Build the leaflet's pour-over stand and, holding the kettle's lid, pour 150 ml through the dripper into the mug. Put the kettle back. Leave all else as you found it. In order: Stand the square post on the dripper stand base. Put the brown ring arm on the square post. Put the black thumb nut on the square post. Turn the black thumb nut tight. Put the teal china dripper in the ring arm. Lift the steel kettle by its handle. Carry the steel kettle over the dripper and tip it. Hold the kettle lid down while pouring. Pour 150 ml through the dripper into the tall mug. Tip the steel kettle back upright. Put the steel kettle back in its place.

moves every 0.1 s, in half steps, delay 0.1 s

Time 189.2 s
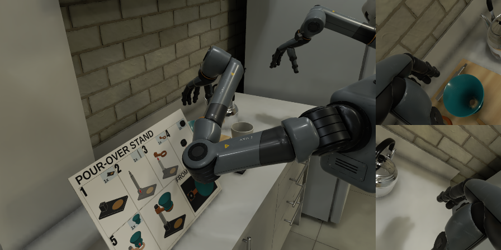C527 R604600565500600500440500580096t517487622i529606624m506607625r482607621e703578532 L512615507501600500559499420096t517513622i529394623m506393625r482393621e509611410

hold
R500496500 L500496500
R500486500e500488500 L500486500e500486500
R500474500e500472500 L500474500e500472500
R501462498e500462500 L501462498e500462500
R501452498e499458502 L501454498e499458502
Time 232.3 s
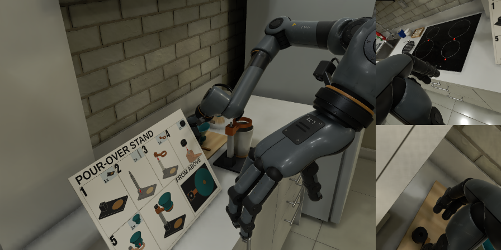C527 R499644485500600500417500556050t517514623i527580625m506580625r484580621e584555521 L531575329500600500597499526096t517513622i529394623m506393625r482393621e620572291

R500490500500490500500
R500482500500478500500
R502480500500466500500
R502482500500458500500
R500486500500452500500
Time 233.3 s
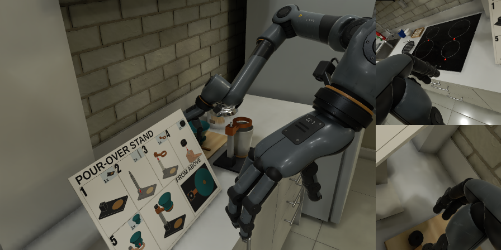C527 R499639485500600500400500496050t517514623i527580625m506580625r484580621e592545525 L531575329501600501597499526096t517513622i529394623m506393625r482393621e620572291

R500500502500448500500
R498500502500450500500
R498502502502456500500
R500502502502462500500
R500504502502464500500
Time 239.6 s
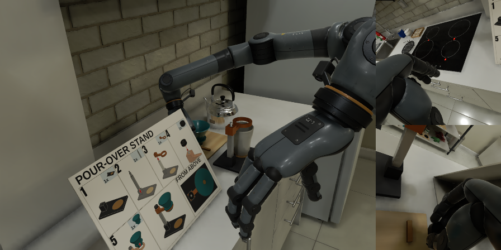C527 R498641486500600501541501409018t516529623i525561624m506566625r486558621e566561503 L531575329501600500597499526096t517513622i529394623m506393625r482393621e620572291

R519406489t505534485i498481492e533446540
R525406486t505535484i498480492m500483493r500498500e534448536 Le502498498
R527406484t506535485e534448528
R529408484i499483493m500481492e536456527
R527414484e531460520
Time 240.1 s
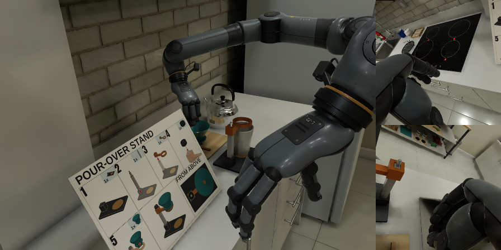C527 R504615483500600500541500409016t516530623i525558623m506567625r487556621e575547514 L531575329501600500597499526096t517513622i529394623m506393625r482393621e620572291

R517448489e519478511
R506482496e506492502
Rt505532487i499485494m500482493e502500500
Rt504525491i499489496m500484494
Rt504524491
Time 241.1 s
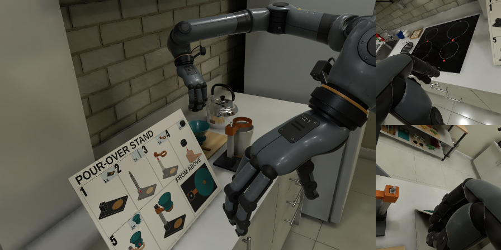C527 R510603484500600500539500408016t517530623i525559624m506567626r487556621e582542519 L530576332501600501597499523096t517513622i529394623m506393625r482393621e618572292

B490501438
R502500506498502502500 L500498506 B489501431
B488501428
R502498498500500500500 B488501429
B489501432
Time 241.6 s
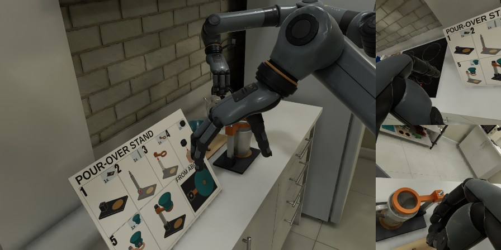C527 R536604518500600500515500401016t517530623i525559624m506567626r487556621e615541534 L520575366501600500600499500096t517513622i529394623m506393625r482393621e596572305

B490501438
L499500498 B491501448
B493500461
R499498496 L500500496 B496500476
B498500491
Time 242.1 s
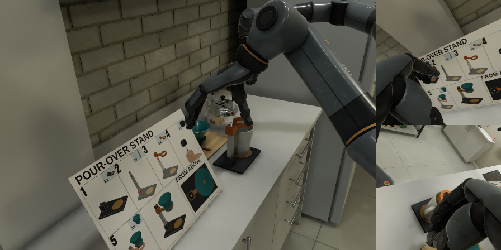C527 R568604543500600500494500400016t517530623i525559624m506567626r487556621e647541541 L519575397501600500598499479096t517513622i529394623m506393625r482393621e580572322

R493500494 L497502493
hold
hold
hold
hold
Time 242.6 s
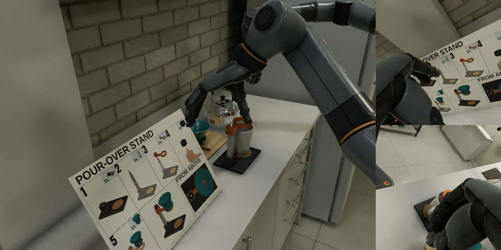C527 R569603543500600500493500400016t517530623i525559624m506567626r487556621e649542542 L519576398501600500597499477096t517513622i529394623m506393625r482393621e580572322

R488500473501482502500
R471502441503462501500
R459504418502452499500t503526491m500483493
R453504409502450499500t503524492i499489496
R451506406500448500500e427520473
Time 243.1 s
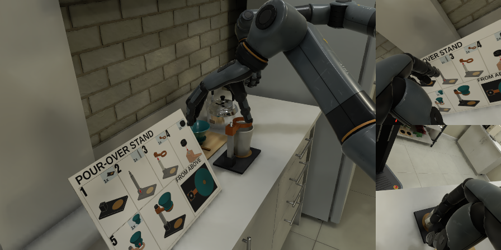C527 R565604533499600500516500401016t517530623i525559624m506567626r487556621e642544540 L519575399501600500597499477096t517513622i529394623m506393625r482393621e580572322

R455506404500448500500t503528489i499487495m500483492e420514468
R455506404500448500500t504532487i499485495m500482492
R453506405502446499500t505535484i499484493m500481491
R453506405502446499500
R457506408500448500500
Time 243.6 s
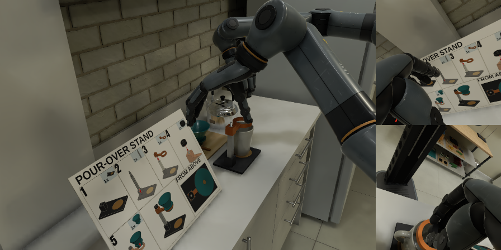C527 R552605508499600500561501421016t516530623i524558624m506566625r487556621e620550530 L519575399501600500597499477096t517513622i529394623m506393625r482393621e580572322

R457504409500448500500e427502430
R458504411500448500500e427482419
R464512424500456500500t504531487i499487495e437476423
R472520442502468499500t505534485i499485494m500480491e455490434
R484516470503482501500t505532486i499486494m500481491e477500462
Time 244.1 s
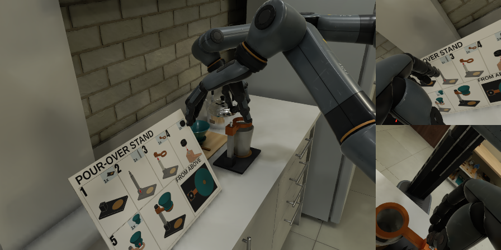C527 R540608484500600500591500458015t517530623i525558624m506566625r487556621e600549510 L519575399501600500597499477096t517513622i529394623m506393625r482393621e580572322

R495506494501494502500t504528489i499488495m500482492
Rt503524492i499490497m500483493
hold
Rt504525491
hold
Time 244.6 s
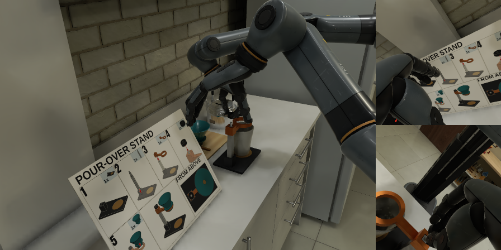C527 R538610481500600500594500465016t516529623i525558624m506566625r487556621e597549505 L519575399501600500597499477096t517513622i529394623m506393625r482393621e579572322

R498500496
hold
hold
hold
R500508500
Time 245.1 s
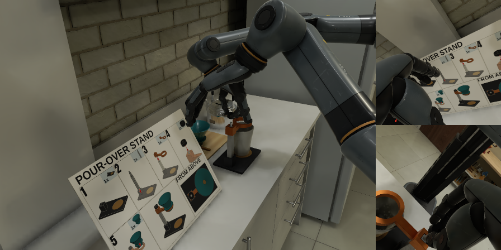C527 R538610480500600500594500465016t517529623i525558625m506566625r487556621e597549505 L519575399501600500597499477096t517513622i529394623m506393625r482393621e579572322

R499518503
R499518503
R499510503
R500506500
R500508500
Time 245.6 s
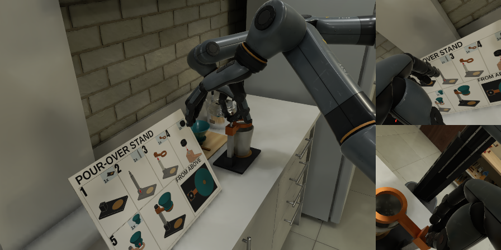C527 R538613481500600500594500465016t517529623i525558625m506566625r487556621e597551505 L519575399501600500597499477096t517513622i529394623m506393625r482393621e580572322

R500510500
R500510500
R500510500
R500510500
R502506499
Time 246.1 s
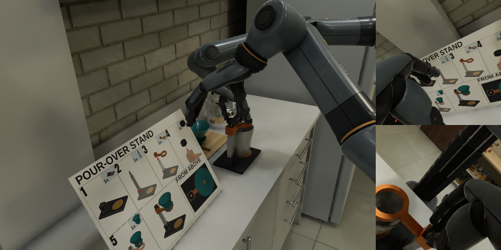C527 R538616481500600500594500465016t517529623i525558625m506566625r487556621e596552504 L519575399501600500597499477096t517513622i529394623m506393625r482393621e580572322

hold
hold
R500500500
R500500500500504500500t502519494i500493497m500487495
R502500499500524500500t501507498i500497499m500495498
R502500499498548501500t500499500i500501500m500501500
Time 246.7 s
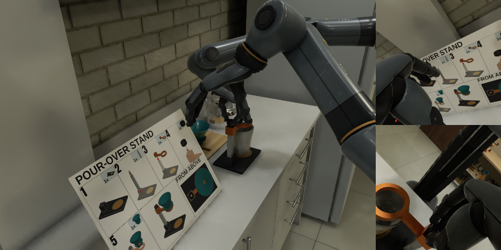C527 R538616480500600500593500464016t517529623i525559625m506566625r487556621e596552504 L519575399501600500597499477096t517513622i529394623m506393625r482393621e580572322

R502498499498574501500t500501500i500499500m500499500e534492553
R504498498498596501500i500499500m500499500
R503498497498606501500t501505499m500496498r500502500e564488581
R502498495496606502500t501509498i500497499m500495498r500501500
R498498495496608502500t501512497i500495498m500494498e575476570
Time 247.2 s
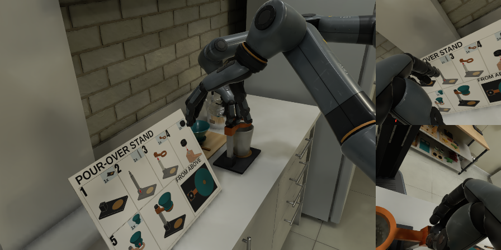C527 R539617479500600501546501411018t517529623i525558625m506568626r487556621e607551519 L519575399501600500597499477096t517513622i529394623m506393625r482393621e580572322

R495498494496606502500m500493498r500499500
R494498496497600503500t500508498
R492496497499594503500m500492497e552448529
R491496500499582503500t499506498
R490496502497570503500i500497499e526456508
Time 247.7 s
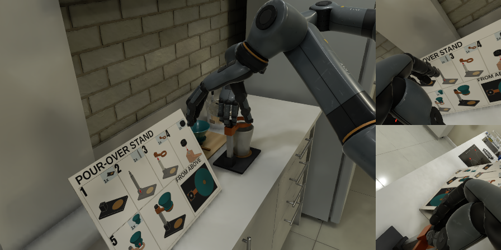C527 R539617477501600501455502411014t518532623i524557624m506568626r487556621e624542533 L519575398501600500597499477096t517513622i529394623m506393625r482393621e580572322

R492496501497562503500m500493497e517466503
R493496503499560503500e512476501
R495498502499560503500t499507498e508496503
R493498503499564503500t499508498i500497499
R491496504499568503500t499509498m500493498
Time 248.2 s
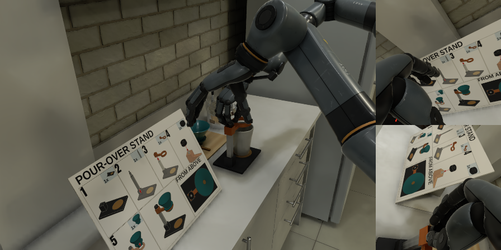C527 R538617476501600500412501452014t518531623i524557624m506568625r487556621e628535534 L519575398501600500597499477096t517513622i529394623m506393625r482393621e580572322

R489496505501582502500i500497499
R489498505501598502500e464526483
R488498508499606503500t499508498i500499500m500494498e447520469
R490498507501608502500t499507498m500495498e436518460
R493498510501608502500t499505498i500501500m500496498e432520451
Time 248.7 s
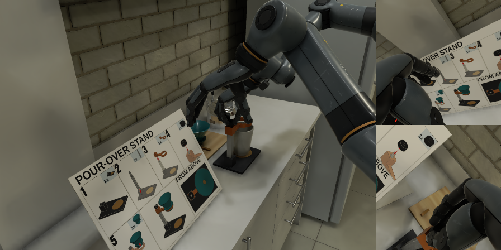C527 R536617477501600499405501530014t517531623i524556624m506567625r487556621e622542531 L519575398501600500597499477096t517513622i529394623m506393625r482393621e579572323

R496500511500606500500t498504499e431520443
R498500510500606500500t499504499i500502500e436522439 Le502498499
R500500511500606500500t499507499i500499500e440522439
R504504509501606497500i500499500e447520436
R505504506501606497500e452486432 Le498498501
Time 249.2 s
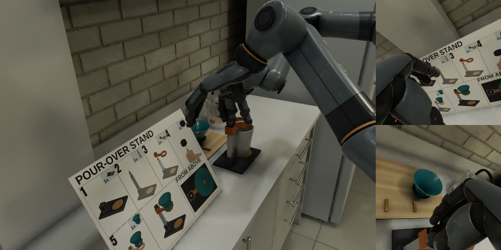C527 R534616479499600499475501597016t517530623i524557624m506566625r487556621e605548517 L519576398501600500597499477096t517513622i529394623m506393625r482393621e580572322

R507502506499590498500e462462440
R504502505500570500500t500507498e473458449
R503502503500540500500
R503500501500514500500t500505499e494488487
hold
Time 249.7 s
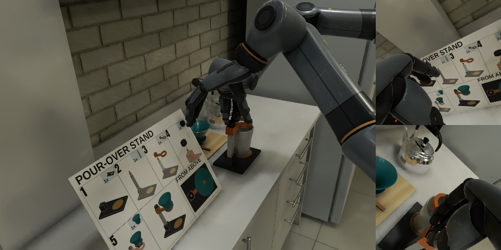C527 R535617480500600500546500589014t516531623i524556624m506567625r487556621e596542503 L519576398501600500597499477096t517513622i529394623m506393625r482393621e580572322

hold
R500502500m500497500
R500502500500496500500t500502499m500499500e498490495
R502502499500494500500t500499500m500501500e500482496
R503502497500490500500i500501500r500501500e502486499 L499500498
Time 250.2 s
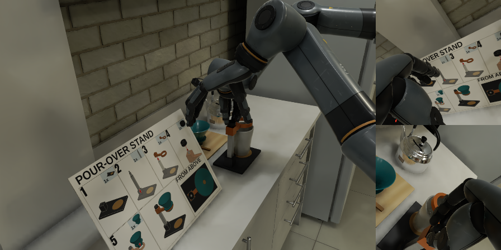C527 R535617480500600500546500589015t516530624i524556624m506567625r487556621e596540502 L519575399501600500597499477096t517513622i529394623m506393625r482393621e580572322

R505502498500476500500t500498500i500503500m500502500r500503500e507488510 L500500500
R507502497500458500500t499497500i500503500m500502500r500504500
R506500495500426500500t499495500i501506500m500505500r499506500
R507498497502398499500t498489500i501515501m500509500r499515500
R506498499503386501500t499487500i501516501m500509500r499513500
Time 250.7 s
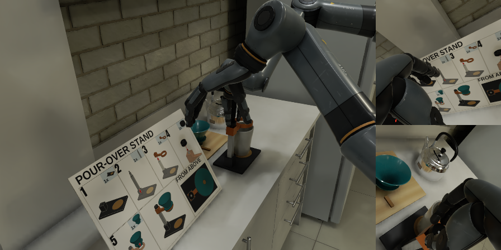C527 R536617479500600500513500599022t518526624i525560624m506571625r486560621e599535506 L519576398501600500597499477096t517513622i529394623m506393625r482393621e580572322

R503498501501382502500m500505500r499511500
R500498500500384500500t500497500m500500499r499506500e568480570
R500498500500382500500t500501500i500502500m500498500
R500498500501382502500t500502500m500498500e577490560
R501498502501384502500
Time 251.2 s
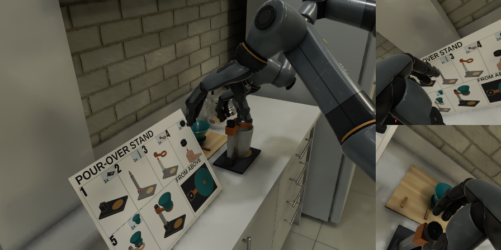C527 R536617479501600500419501559045t516515624i526576625m506578624r485576621e615530524 L519575399501600500597499477096t517513622i529394623m506393625r482393621e580572322

R501496502501390502500
R500498500500398500500e532474512
R498498501500418500500
R496494500499446503500
R496496500499462503500e487460475
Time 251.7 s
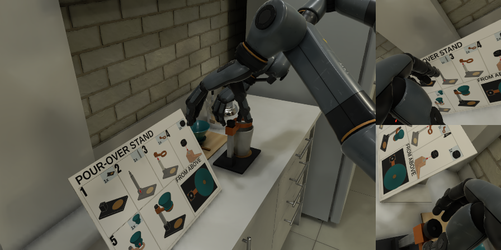C527 R537617479501600501405501468043t517516624i526576625m506576625r485576621e626525530 L519575399501600500597499477096t517513622i529394623m506393625r482393621e580572322

R497498499500466500500e478454466
R497496503501470502500e481470473
R497498503501470502500e496506500
R500500500502468499500
R501502502501458497500
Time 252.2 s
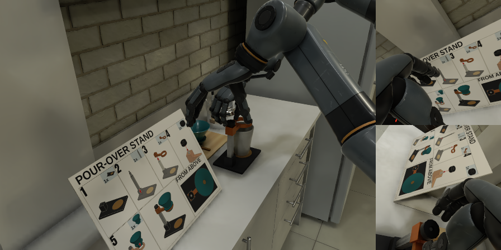C527 R536617479499600500421499439043t517516624i526576625m506576625r485576621e622519525 L519575398501600500597499477096t517513622i529394623m506393625r482393621e580572322

R502502504502446499500
R501500502502436499500
R499500498502428499500e471552493
R501502497501412497500
R501502497501394497500
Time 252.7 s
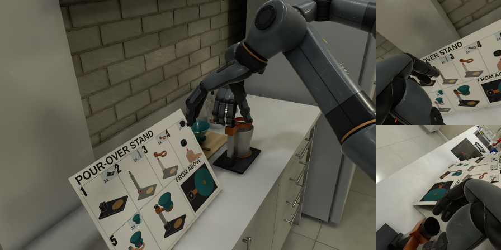C527 R536617479499600500462500408043t517516624i526576625m506576625r485576621e620535529 L519575399501600500597499477096t517513622i529394623m506393625r482393621e580572322

R501502497502386499500e424546438
R501502497502384499500
R501502497504384498500e423528410
R502502499505388498500e433512405
R502498499504406500500
